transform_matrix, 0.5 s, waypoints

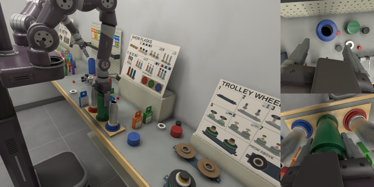R 292 -243 135, 0 0 -100, 0 100 0, 70. L 547 501 196, 39 -11 -92, -27 -96 1, 88. Base. Camera -97 -918 598, 63 62 -46, 74 -67 10
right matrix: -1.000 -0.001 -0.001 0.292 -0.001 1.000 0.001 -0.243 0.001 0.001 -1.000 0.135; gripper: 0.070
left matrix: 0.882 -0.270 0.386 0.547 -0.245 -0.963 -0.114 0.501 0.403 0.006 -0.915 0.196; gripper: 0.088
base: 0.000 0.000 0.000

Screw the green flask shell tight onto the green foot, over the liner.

right matrix: -0.981 -0.193 -0.008 0.292 -0.193 0.981 -0.004 -0.245 0.008 -0.002 -1.000 0.134; gripper: 0.084
left matrix: 0.882 -0.270 0.386 0.547 -0.245 -0.963 -0.114 0.500 0.402 0.006 -0.915 0.196
